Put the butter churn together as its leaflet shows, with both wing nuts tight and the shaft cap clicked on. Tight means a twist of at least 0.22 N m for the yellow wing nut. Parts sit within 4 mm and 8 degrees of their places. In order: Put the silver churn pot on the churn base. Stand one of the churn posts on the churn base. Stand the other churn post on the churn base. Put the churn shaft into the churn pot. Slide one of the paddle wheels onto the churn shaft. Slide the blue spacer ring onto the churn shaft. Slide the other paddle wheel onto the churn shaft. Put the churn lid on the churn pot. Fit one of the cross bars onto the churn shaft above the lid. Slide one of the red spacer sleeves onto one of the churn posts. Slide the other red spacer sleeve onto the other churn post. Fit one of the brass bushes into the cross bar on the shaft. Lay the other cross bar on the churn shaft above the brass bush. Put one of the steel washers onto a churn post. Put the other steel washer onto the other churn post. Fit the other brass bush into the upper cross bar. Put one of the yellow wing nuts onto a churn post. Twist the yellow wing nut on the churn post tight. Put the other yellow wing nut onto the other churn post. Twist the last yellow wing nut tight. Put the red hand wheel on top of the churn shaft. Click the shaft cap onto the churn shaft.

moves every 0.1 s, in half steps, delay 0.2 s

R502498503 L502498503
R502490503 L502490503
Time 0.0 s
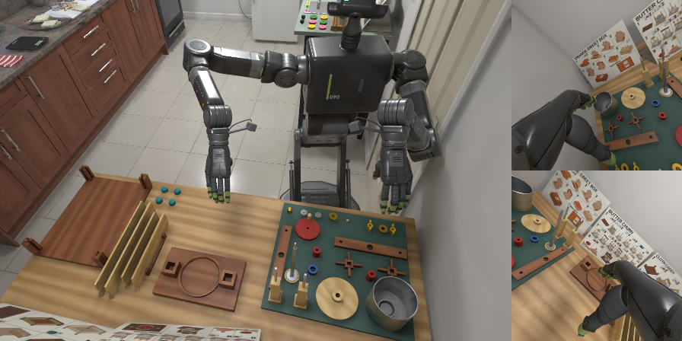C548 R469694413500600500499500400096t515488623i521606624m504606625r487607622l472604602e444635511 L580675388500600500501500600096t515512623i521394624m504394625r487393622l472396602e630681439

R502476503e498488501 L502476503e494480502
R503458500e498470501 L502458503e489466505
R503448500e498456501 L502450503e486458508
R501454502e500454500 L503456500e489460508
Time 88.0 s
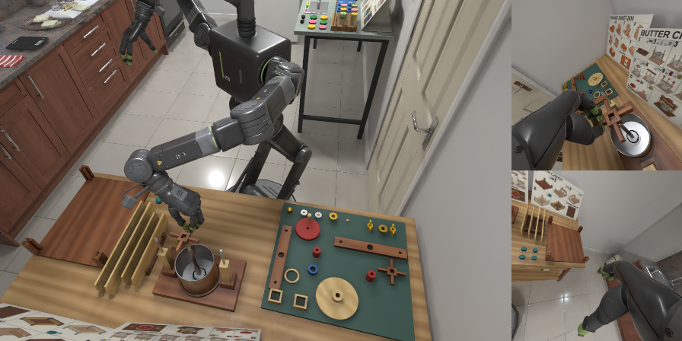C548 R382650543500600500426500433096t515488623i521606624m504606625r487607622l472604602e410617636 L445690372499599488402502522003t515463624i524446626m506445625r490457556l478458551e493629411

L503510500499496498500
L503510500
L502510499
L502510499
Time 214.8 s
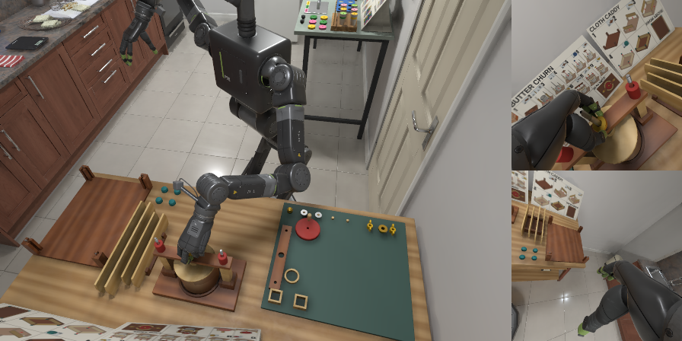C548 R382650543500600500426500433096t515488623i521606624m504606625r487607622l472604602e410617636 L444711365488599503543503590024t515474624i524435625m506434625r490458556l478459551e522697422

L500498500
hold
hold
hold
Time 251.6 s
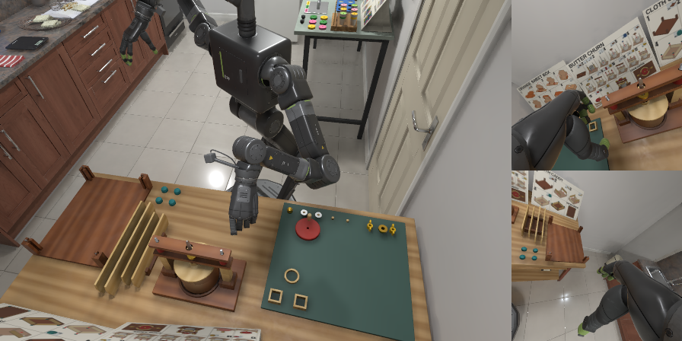C548 R382650543500600500426500433096t515488623i521606624m504606625r487607622l472604602e410617636 L483694378487599500503500600030t516486612i517426607m506457575r490460566l479461559e552690424

L591556541501488494500t500496502i501508498m500500498r500499498l500500499
L591556541501488494500t500498498i500499500m500500499r499500500l499500500
L591558541501486494500t500494495i500503499m500500499r500500499l500500499
L591558541501486494500t501489494i501507497m500500497r500500497l500500498
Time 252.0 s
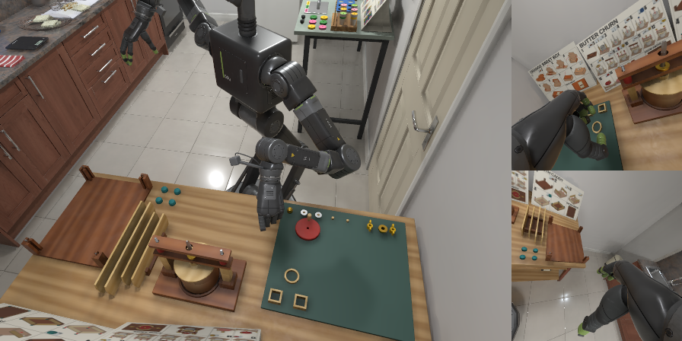C548 R382650543500600500426500433096t515488623i521606624m504606625r487607622l472604602e410617636 L501705386490599499495500600022t516481610i517431606m506457573r490460565l479461559e567696440

L592558543503486493500t500500499i499498501m500500501r500500501l501500501
L590558544503486493500i499495502
L588558545501486494500r500500502e539510624
L586558549500488493500e531506630
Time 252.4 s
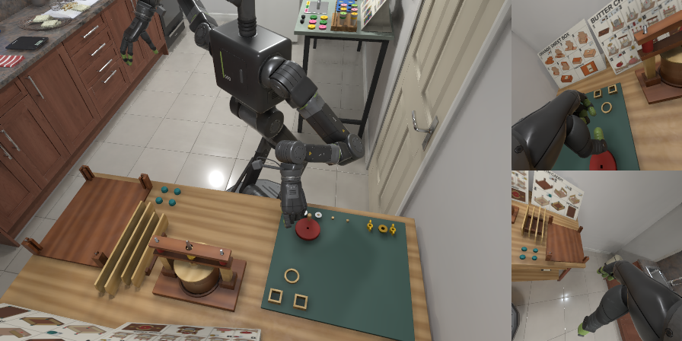C548 R382650543500600500426500433096t515488623i521606624m504606625r487607622l472604602e410617636 L520716395493600500486499599019t516477606i517430607m506457573r490460566l479461559e576702462

L587556551500488493500i500499500e516506633
L584556553501486494500
L581558555501486494500
L574560560501488494500
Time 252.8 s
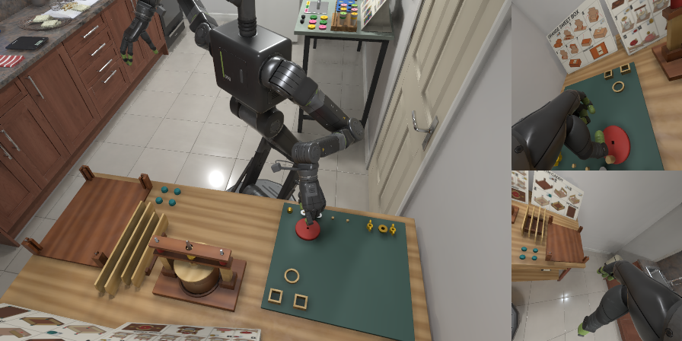C548 R382650543500600500426500433096t515488623i521606624m504606625r487607622l472604602e410617636 L537727405497600499477500597022t516479606i517427608m506457574r490460566l479461560e580703488

L567562563501488494500e495470621
L547564562500488497500e492468603
L523562557500490497500e483478583
L508558539
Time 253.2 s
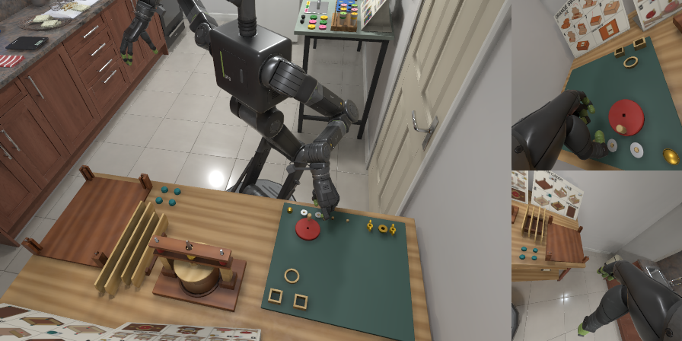C548 R382650543500600500426500433096t515488623i521606624m504606625r487607622l472604602e409617636 L551741419500600500468500595022t516479606i517427608m506457574r490460566l479461560e579698510

L501546519
L498530504
L497512500
hold
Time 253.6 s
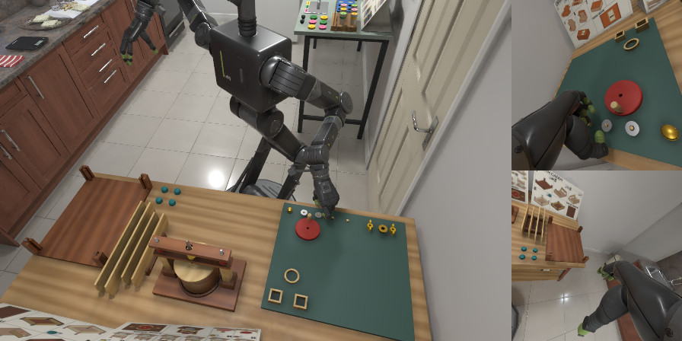C548 R382650543500600500426500433096t515488623i521606624m504606625r487607622l472604602e409616636 L551749423501600500467500594022t516479606i517427608m506457574r490460566l479461560e575698518

hold
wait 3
L499500496
hold
hold
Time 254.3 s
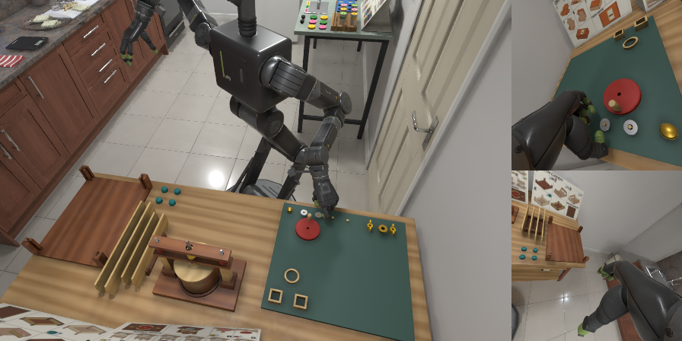C548 R382650543500600500426500433096t515488623i521606624m504606625r487607622l472604602e409617636 L551749423501600500467500594022t516479606i517427608m506457574r490460566l479461560e575698518

hold
L499514498501498502500
L499528498
L499538498
L499534498
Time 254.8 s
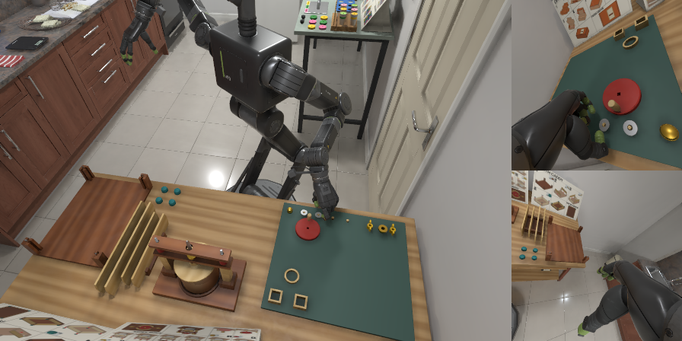C548 R382650543500600500426500433096t515488623i521606624m504606625r487607622l472604602e409617636 L551751423500600500466500594022t516479606i517427608m506457574r490460566l479461560e574699518

L497522500
L499508498
hold
hold
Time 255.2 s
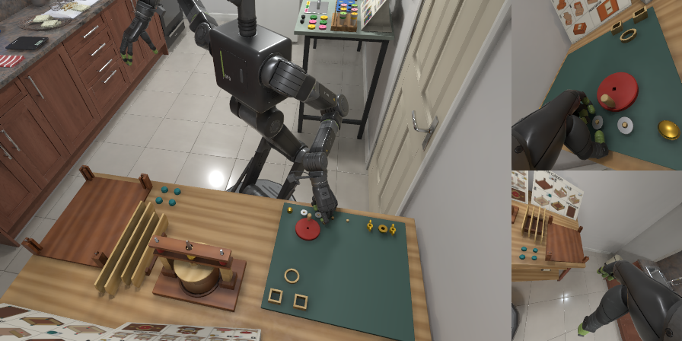C548 R382650543500600500426500433096t515488623i521606624m504606625r487607622l472604602e409617636 L551756423500600500466500594022t516479606i517427608m506457574r490460566l479461560e572701519

Lt501495500i501506500
Lt501489500i501511500
Lt501489500i501512500
Lt501492500i501505500
Lt500502500i500501499
Lt500503498i501503497m500500498r500500498l500500498
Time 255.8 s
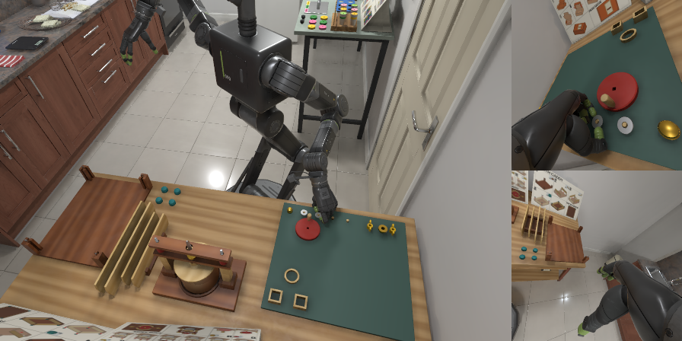C548 R382650543500600500426500433096t515488623i521606624m504606625r487607622l472604602e409617636 L551756423500600500466500594010t517471607i517436609m506457574r490460566l479461560e573701518

Li501504497m500500497r500500497l500500497
Lt500499499i501505499m500500497r500500497
Lm500500497r500500497l501500497
Lm500500497r500500497
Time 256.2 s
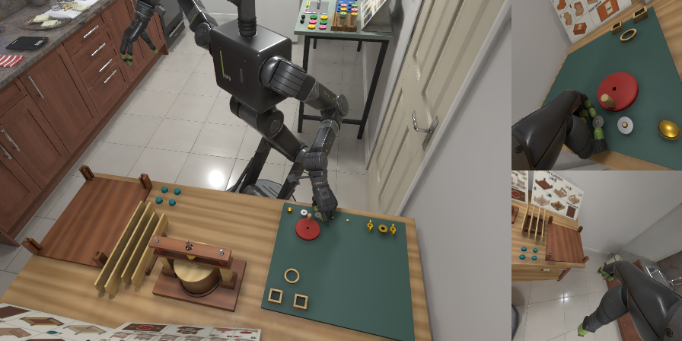C548 R382650543500600500426500433096t515488623i521606624m504606625r487607622l472604602e409617636 L551756423500600500466500594012t517474605i518438606m506457572r490460564l479461558e573701518

Lm500500497r500500497l501499498
L499500498m500500497r500500497l500500498
L500482497m500500497l500499498
L499462496
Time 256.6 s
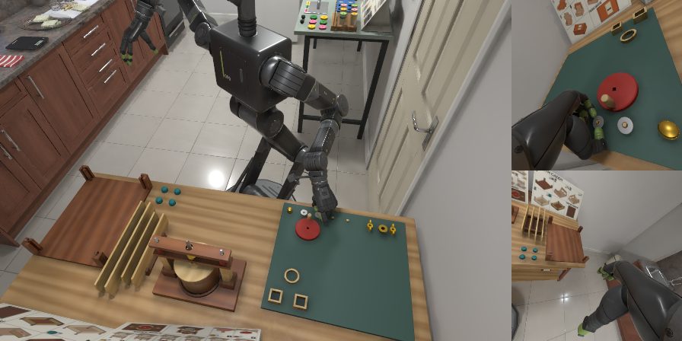C548 R382650543500600500426500433096t515488623i521606624m504606625r487607622l472604602e409617636 L551756423500600500466500594011t517473607i518437607m506457568r490460561l479461555e573701518

L501442487i500504498m500499498r500499499l500499499
L501436477502502499500e536482467
L499436450502506499500
L490444424500510500500r499499499l500499499
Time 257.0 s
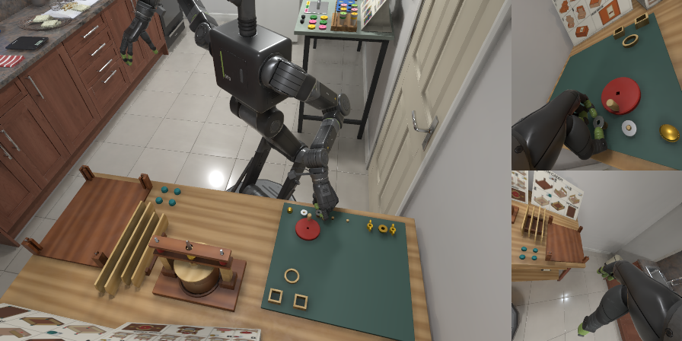C548 R382650543500600500426500433096t515488623i521606624m504606625r487607622l472604602e409617636 L551748422500600500466500594011t517473606i518437608m506456565r491460559l479460553e576698515

L466448411500514500500
L443450413500514500500
L421448423500514500500e499518371
L410450436500514500500e490512372
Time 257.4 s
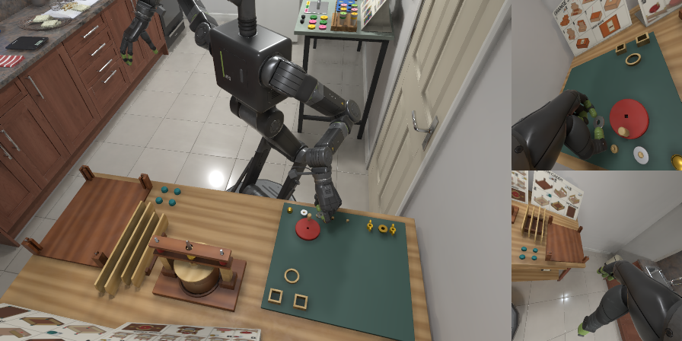C548 R382650543500600500426500433096t515488623i521606624m504606625r487607622l472604602e409617636 L547737408500600500473500596011t517473607i518437608m506456565r490459558l478459552e582700495

L403450446500514500500e481508376
L401450450500514500500e470504379
L399448454500514500500e462498377
L397448458500514500500e456490379
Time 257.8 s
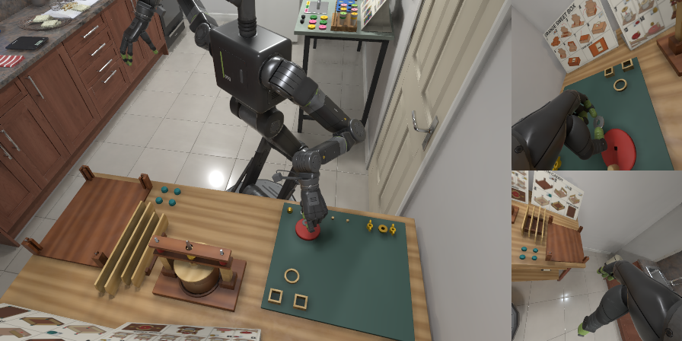C548 R382650543500600500426500433096t515488623i521606624m504606625r487607622l472604602e410617636 L530728396500600500482500598011t517473607i518437608m506456565r490458558l478459552e578702470

L395450462500512500500
L394450465500512500500
L394450468500514500500
L393450470500514500500
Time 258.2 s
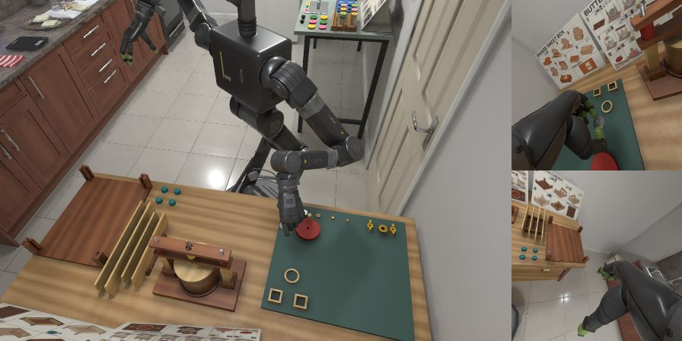C548 R382650543500600500426500433096t515488623i521606624m504606625r487607622l472604602e410617636 L510718388501600500491500600011t517473607i518437608m506456565r490458558l478459552e568700446

L393450473501514502500
L393448473501514502500
L393448473500514503500
L391448474498514501500
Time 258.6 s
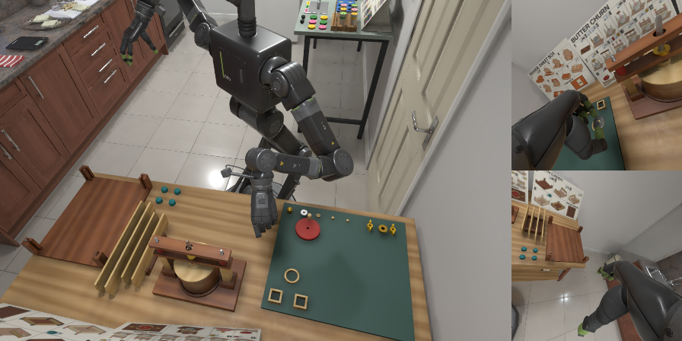C548 R382650543500600500426500433096t515488623i521606624m504606625r487607622l472604602e410617636 L489708382501600501500499600011t517473607i518437608m506456565r490458558l478459552e552696429

L391450477498514501500
L389450478500514500500
L391450477501514502500
L389454478500514503500
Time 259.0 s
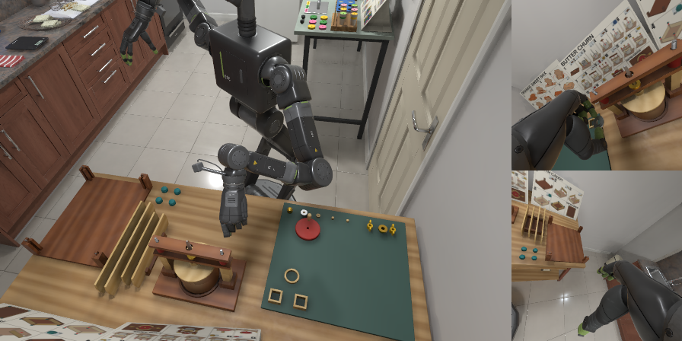C548 R382650543500600500426500433096t515488623i521606624m504606625r487607622l472604602e410617636 L468699377501600500509499600011t517473607i518437608m506456565r490458558l478459552e531692419

L387468479498514501500
L386484481498514501500
L383500480498516501500
L386512481500516503500
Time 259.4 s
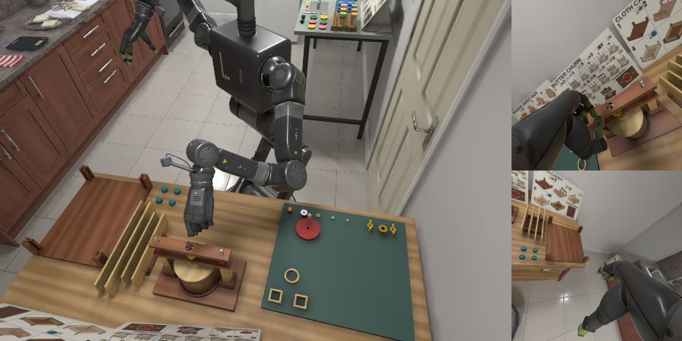C548 R382650543500600500426500433096t515488623i521606624m504606625r487607622l472604602e410617636 L446691373501600501519499598011t517473607i518437608m506456565r490458558l478459552e510686415

L398520484500514503500
L418524487498510501500
L447530491498506501500
L474534494
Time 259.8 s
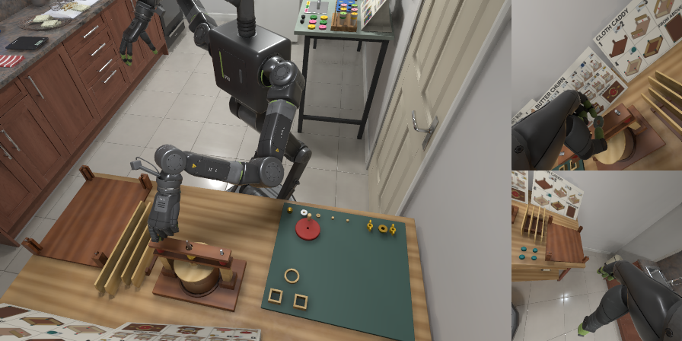C548 R382650543500600500426500433096t515488623i521606624m504606625r487607622l472604602e410617636 L423694369502600501529499596011t517473607i518437608m506456565r490458558l478459552e495682417

L493526497
hold
L502500499
hold
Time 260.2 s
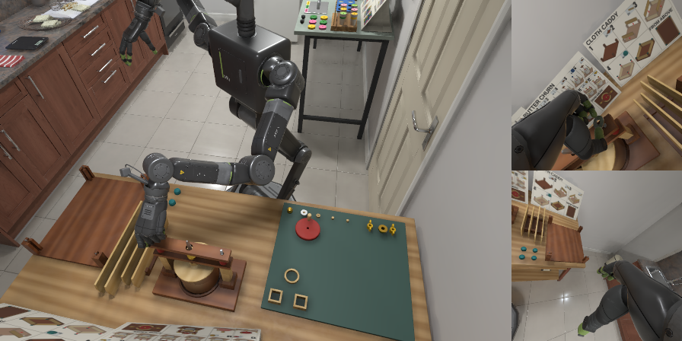C548 R382650543500600500426500433096t515488623i521606624m504606625r487607622l472604602e410617636 L419699369501600500530499595011t517473607i518437608m506456565r490458558l478459552e493683418

hold
L503500500496500498500
L503504500489500495500
L504508499487500495500
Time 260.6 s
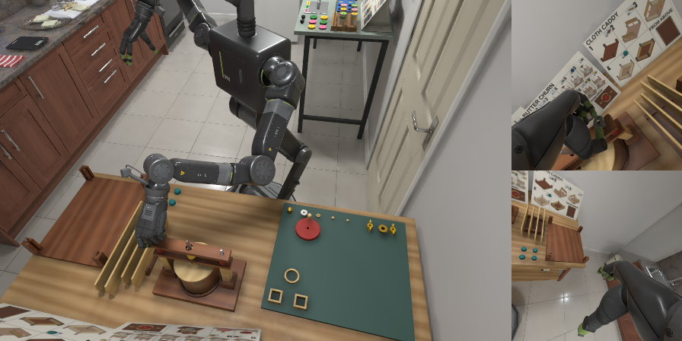C548 R382650543500600500426500433096t515488623i521606624m504606625r487607622l472604602e410617636 L419699369501600499530500595011t517473607i518437608m506456565r490458558l478459552e493683418

L504510499489500495500
L503510500
L502510499
L502510499
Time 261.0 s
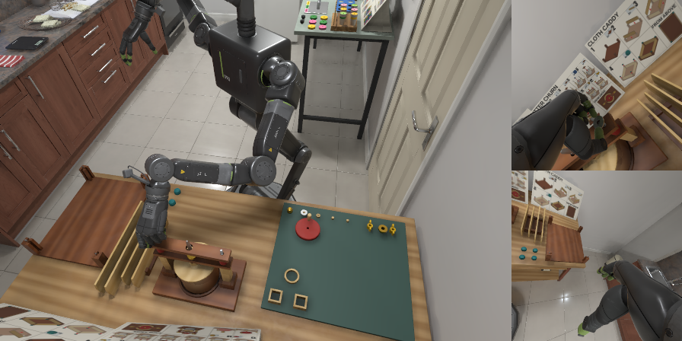C548 R382650543500600500426500433096t515488623i521606624m504606625r487607622l472604602e410617636 L420700368505600493530506595011t517473607i518437608m506456565r490458558l478459552e494685419

L502512499499500498500
L502510499t499499499i501505498r500499499
L500510500
L502508499
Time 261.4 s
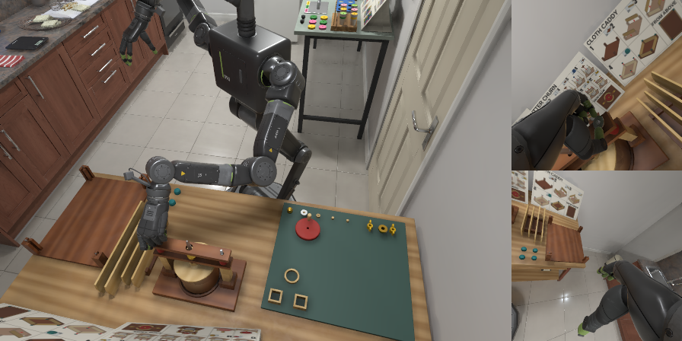C548 R382650543500600500426500433096t515488623i521606624m504606625r487607622l472604602e410617636 L420703368505600492530506595011t517473607i518438608m506456565r490458558l478459552e494686419

hold
hold
hold
hold
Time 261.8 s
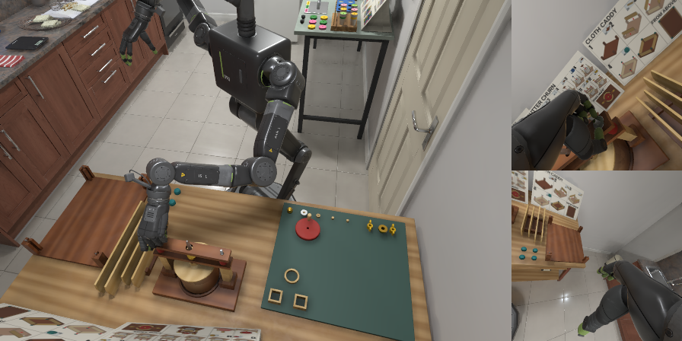C548 R382650543500600500426500433096t515488623i521606624m504606625r487607622l472604602e410617636 L420704368505600492530506595012t517473607i518438608m506456565r490458557l478459552e495686419

hold
L503498500
L504498502
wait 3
Lt500499499i501502499
Lt500500501i500501500
Lt500501500i500499500
